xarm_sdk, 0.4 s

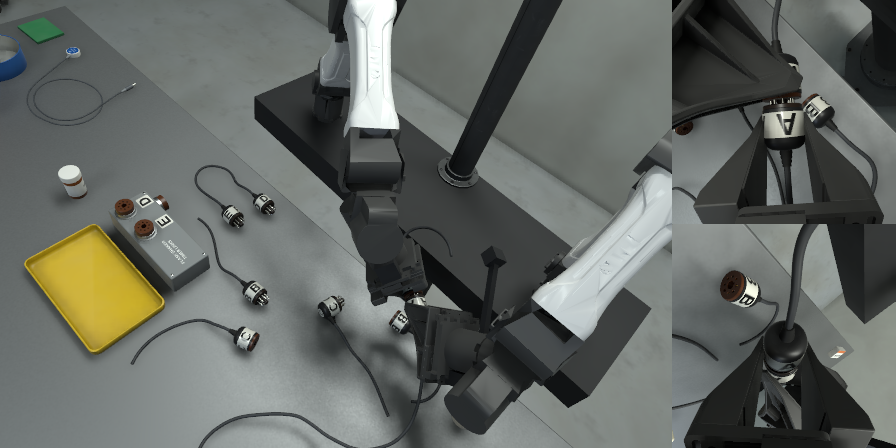R 277 134 108, -15 66 -74, -70 46 55, 31. L 294 166 105, -1 -67 -74, -78 47 -41, 31. Camera 681 270 741, -49 -38 -79, -73 67 13
right.set_servo_cartesian([276.8, 134.4, 107.9, 143.4, 23.3, -139.3])
right.set_gripper_position(352)
left.set_servo_cartesian([293.5, 166.2, 105.0, -150.9, -31.7, -137.2])
left.set_gripper_position(348)

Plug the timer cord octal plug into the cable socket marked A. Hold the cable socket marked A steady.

right.set_servo_cartesian([277.4, 135.7, 108.4, 143.3, 23.6, -139.3])
right.set_gripper_position(238)
left.set_servo_cartesian([292.1, 164.1, 105.6, -150.8, -32.1, -137.5])
left.set_gripper_position(235)
